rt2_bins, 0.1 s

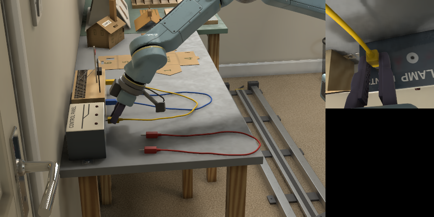R 810 112 49, 48 0 -88, 0 100 0, 13. Camera 788 1382 651, -7 -91 -42, -100 9 -2

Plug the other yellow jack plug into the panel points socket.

0 132 128 128 128 128 128 255
